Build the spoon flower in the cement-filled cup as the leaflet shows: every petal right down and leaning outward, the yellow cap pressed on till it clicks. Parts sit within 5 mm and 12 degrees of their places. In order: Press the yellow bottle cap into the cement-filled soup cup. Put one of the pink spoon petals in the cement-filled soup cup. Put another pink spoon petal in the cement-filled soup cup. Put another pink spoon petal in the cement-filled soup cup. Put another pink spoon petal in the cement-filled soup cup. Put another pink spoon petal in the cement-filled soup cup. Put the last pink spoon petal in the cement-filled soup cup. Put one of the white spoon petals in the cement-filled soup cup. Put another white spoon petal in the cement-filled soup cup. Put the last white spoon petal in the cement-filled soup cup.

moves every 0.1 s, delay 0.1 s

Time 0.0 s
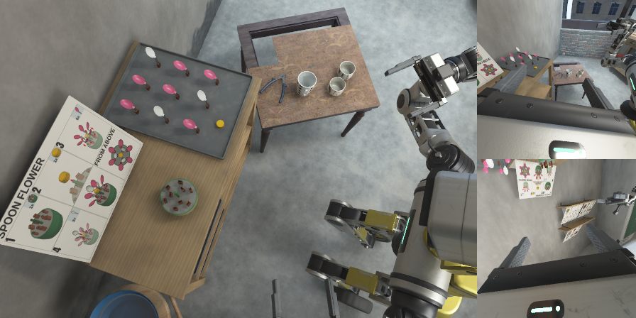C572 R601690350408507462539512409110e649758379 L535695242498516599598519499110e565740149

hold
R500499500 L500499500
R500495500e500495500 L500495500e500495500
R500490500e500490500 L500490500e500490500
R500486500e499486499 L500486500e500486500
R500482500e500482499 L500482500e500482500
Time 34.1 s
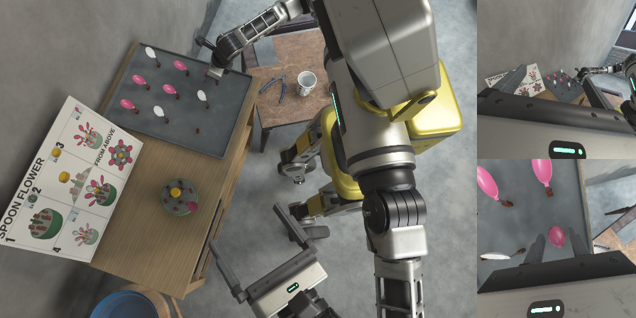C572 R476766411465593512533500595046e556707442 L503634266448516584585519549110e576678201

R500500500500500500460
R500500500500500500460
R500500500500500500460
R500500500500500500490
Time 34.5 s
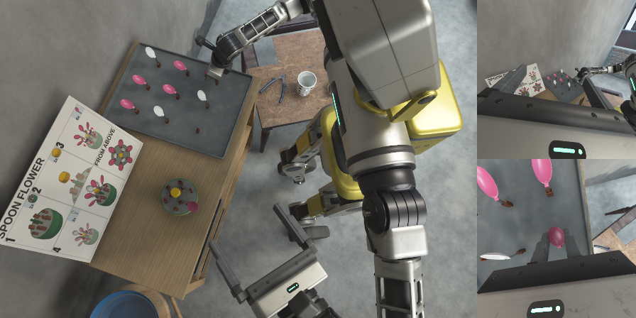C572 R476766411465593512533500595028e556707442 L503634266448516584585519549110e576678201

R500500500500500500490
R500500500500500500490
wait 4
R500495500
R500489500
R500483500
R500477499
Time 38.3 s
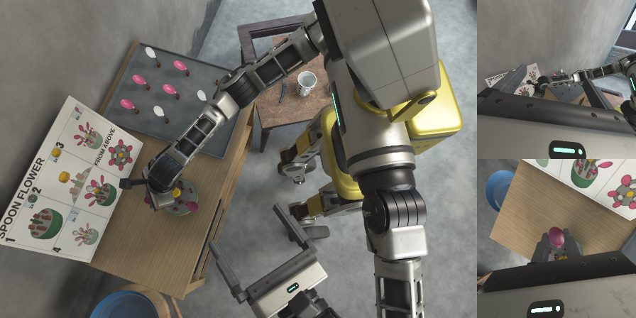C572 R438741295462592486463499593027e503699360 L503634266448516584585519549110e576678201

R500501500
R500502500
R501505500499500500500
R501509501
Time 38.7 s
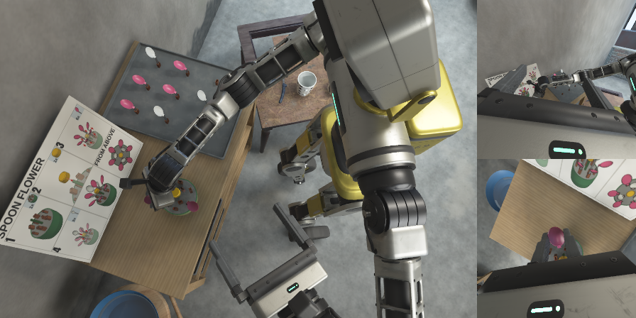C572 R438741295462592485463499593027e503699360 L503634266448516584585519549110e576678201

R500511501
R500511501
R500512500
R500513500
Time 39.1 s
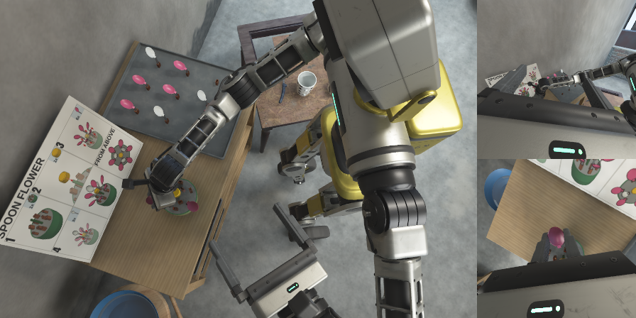C572 R438746295462591485463500593027e504701360 L503634266448516584585519549110e576678201

R500511500
R500507500
R500503500
hold
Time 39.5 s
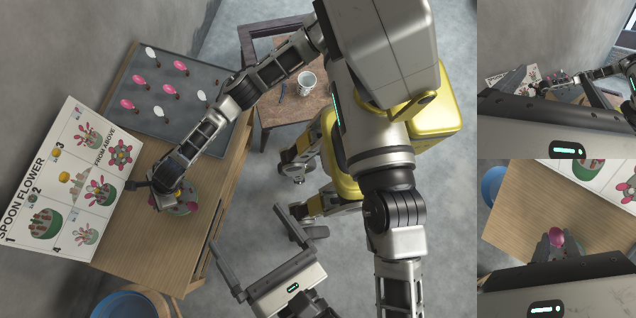C572 R438750295463591485463500593027e505702360 L503634266448516584585519549110e576678201

hold
R500501500500500499519
hold
hold
hold
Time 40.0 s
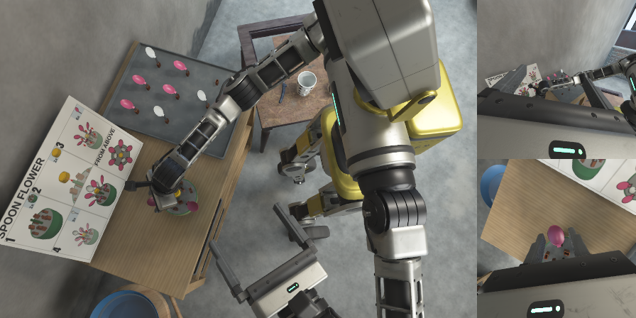C572 R438751295463592485463500593046e505702359 L503634266448516584585519549110e576678201

R500496499
R500491500
R500484500
R500479501
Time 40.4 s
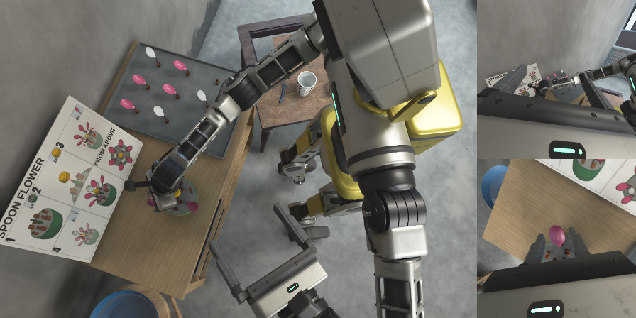C572 R438749295463592484463501593046e504701359 L503634266448516584585519549110e576678201

R500479508500501500500
R500484524501503499500
R500492539501505497500
R501499547501507495500e497510534
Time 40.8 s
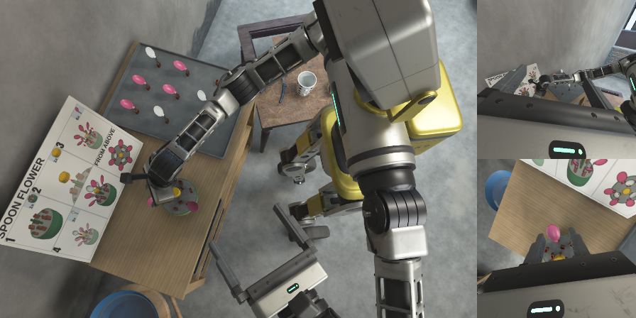C572 R438740300463592486465500594046e503701364 L503634265448516584585519549110e576678201

R501503551502509495500e499509535
R501505552502510494500e501508533
R501506552502511493500
R501505552502512493500
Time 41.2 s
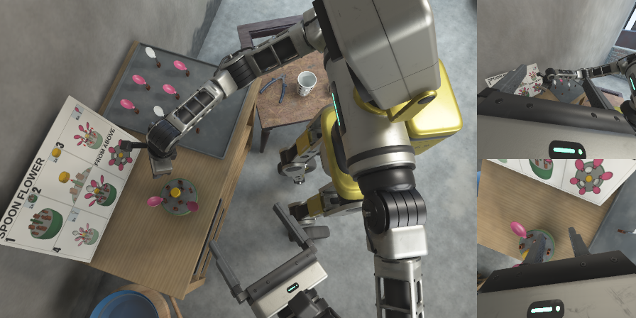C572 R439741322469595492477501597046e502705379 L503634266448516584585519549110e576678201

R501505552501513493500
R502505552501513493500
R502506552501513492500
R501505551501513492500
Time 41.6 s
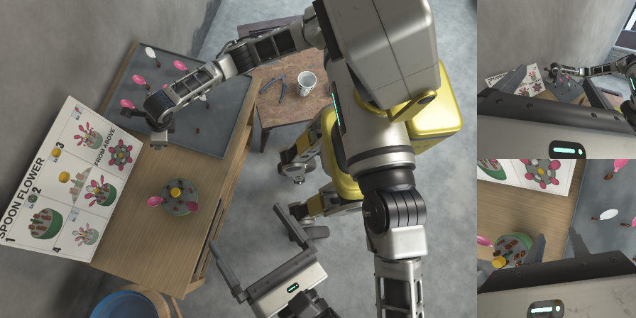C572 R440743345478598498496501600046e505708391 L503634266448516584585519549110e576678201

R501505552500512492500
R501505552500512493500
R501505552500511494500
R501505551499510494500
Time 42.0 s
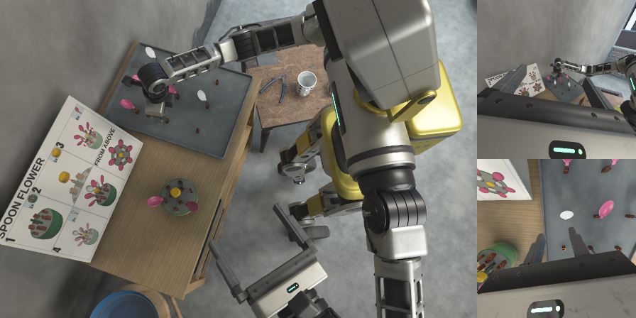C572 R441745368489599501515500599046e507708402 L503634266448516584585519549110e576678201

R501508550499510494500
R501513548499509495500
R501517539499506496500
R501520525500504498500
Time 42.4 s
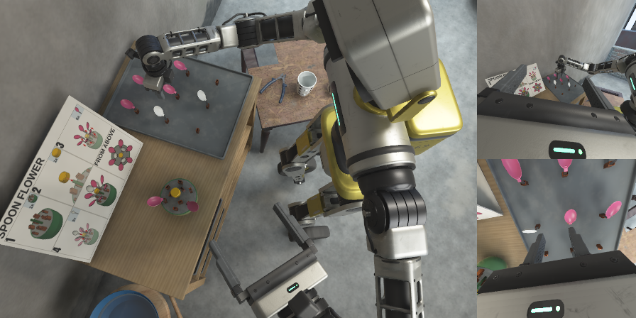C572 R441749390498600500529500596046e510707411 L503634266448516584585519549110e576678201

R500517512
R500508505
hold
hold
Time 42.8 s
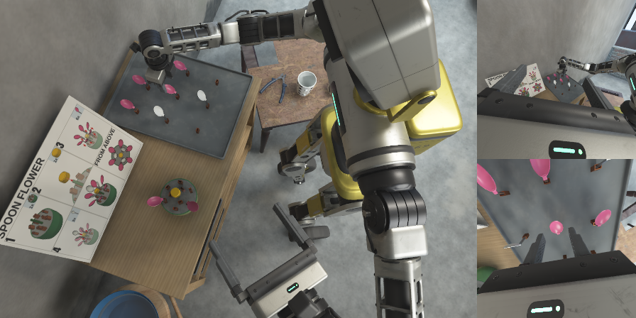C572 R442755397500600500533500594046e512707413 L503634266448516584585519549110e576678201

hold
R500511499
R500521499
R500522499
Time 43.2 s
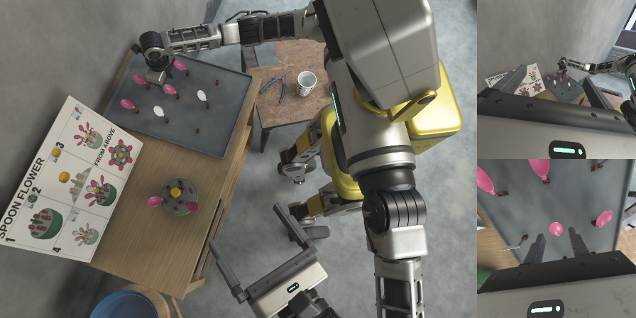C572 R442759397500600500533500594046e512708413 L503634266448516584585519549110e576678201

R500517500
R500512500
R500507500
R500503500
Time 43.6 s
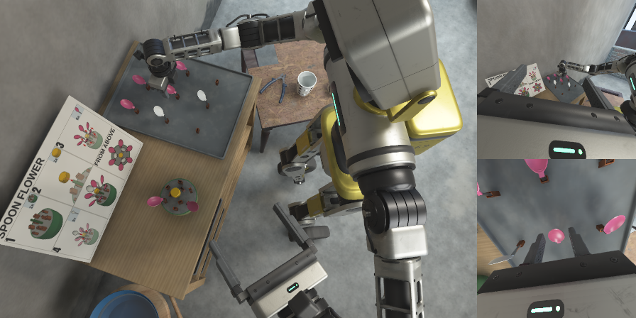C572 R442765397500600500533500594046e512709411 L503634266448516584585519549110e576678201

hold
hold
R500500500500500500460
R500500500500500500460
R500500500500500500460
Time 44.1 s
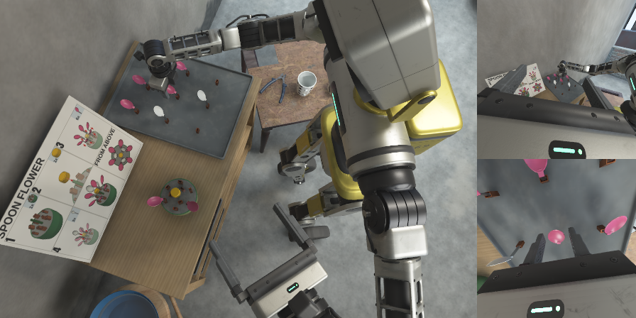C572 R442766397500600500533500595046e512710411 L503634266448516584585519549110e576678201

R500500500500500500490
R500500500500500500490
R500500500500500500490
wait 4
R500495500
R500490500
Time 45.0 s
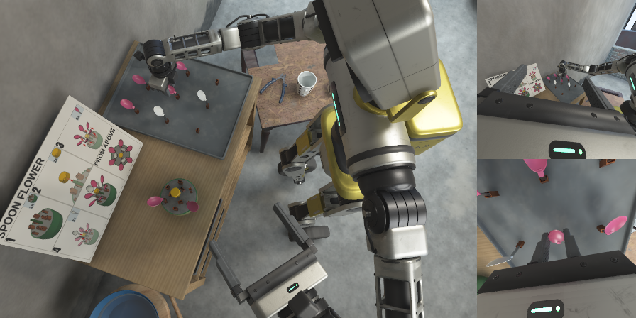C572 R442766397500600500533500595027e512710411 L503634266448516584585519549110e576678201

R500483500e498494506
R501477498500499500500
R504476489500492499500
R507478478500482500500
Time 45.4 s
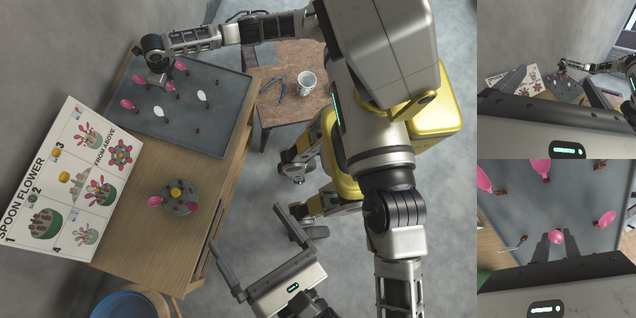C572 R442757396500600500531500595027e512708413 L503634266448516584585519549110e576678201

R510483467500470500500
R512488462500462500500
R512492462499458500500
R511494465499457500500
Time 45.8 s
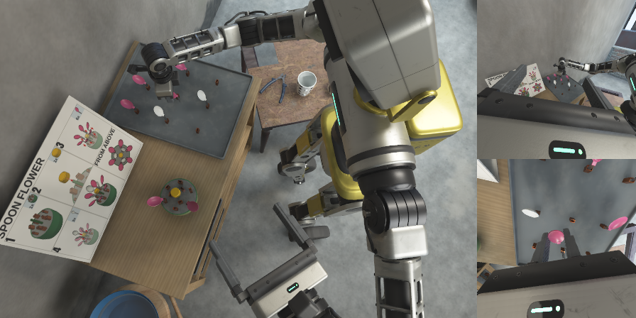C572 R446750381499600500483499599027e511707412 L503634266448516584585519549110e576678201

R510495467500457500500
R510495469500458500500
R510496471499458500500
R509496472499457500500
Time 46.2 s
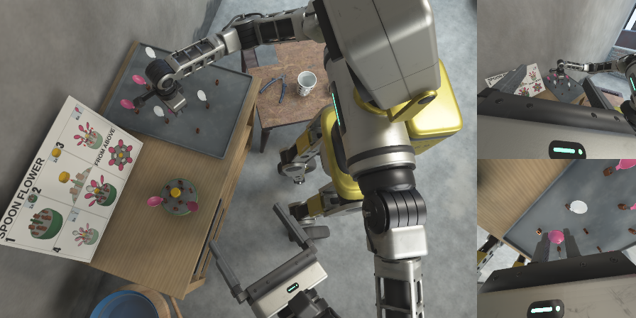C572 R451748367499600500426500568027e509706410 L503634266448516584585519549110e576678201

R509496471499457500500
R509495472499458500500
R509495473500458500500
R509495473500457500500
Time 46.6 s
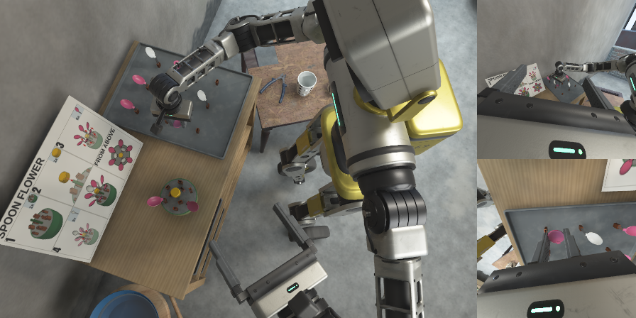C572 R455746355500600498400500509027e506704406 L503634266448516584585519549110e576678201

R509496472499457500500
R509496472499458500500
R509495472499458500500
R509495472499457500500
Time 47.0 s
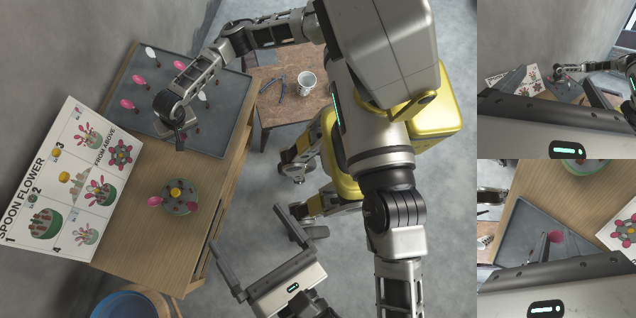C572 R459744342501600498415500447027e502701401 L503634266448516584585519549110e576678201

R509495471499457500500
R509495470500458500500
R511495468500458499500
R511495466500457499500
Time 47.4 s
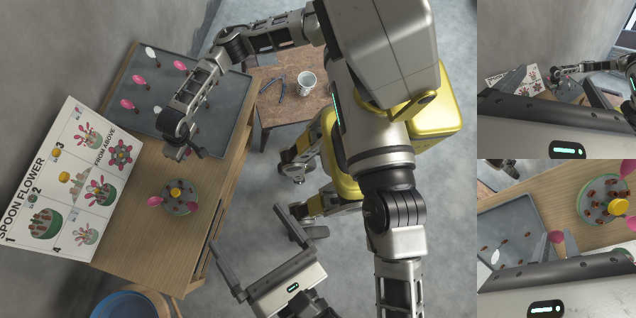C572 R463742329503600499465500406027e498698393 L503634266448516584585519549110e576678201

R512495462499458500500
R513496461499461500500
R511499466500470500500
R508503475500480500500
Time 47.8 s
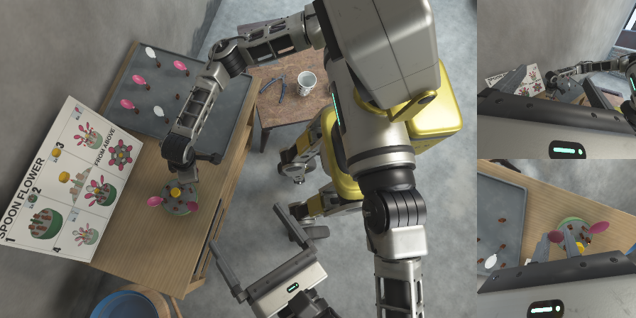C572 R468740313504600500525499403027e495693380 L503634266448516584585519549110e576678201

R504503487500490500500
hold
R500500500
hold
R500501500500500500500
